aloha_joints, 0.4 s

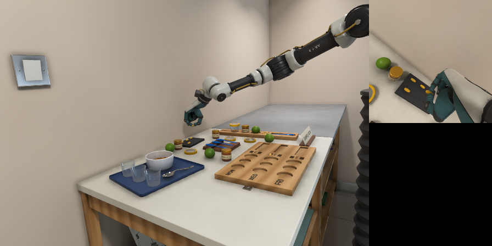R joints -7 68 68 39 -52 62, 334 -765 84, 0 0 -100, 39 -92 0, 0, tips 17 35 106, 19 55 108, 7 44 64, -10 42 58, -22 41 52. Torso joints 392. Base. Camera 979 146 316, -54 -82 -18, -83 56 -7
[-0.122, 1.192, 1.189, 0.682, -0.912, 1.081, 0.00, 0.017, 0.035, 0.106, 0.019, 0.055, 0.108, 0.007, 0.044, 0.064, -0.010, 0.042, 0.058, -0.022, 0.041, 0.052, 0.392, 0.000, 0.000, 0.000]

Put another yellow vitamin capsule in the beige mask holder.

[-0.129, 1.196, 1.188, 0.689, -0.904, 1.082, 0.00, 0.017, 0.038, 0.104, 0.019, 0.052, 0.106, 0.007, 0.044, 0.064, -0.010, 0.041, 0.058, -0.021, 0.041, 0.052, 0.392, -0.057, -0.012, 0.050]
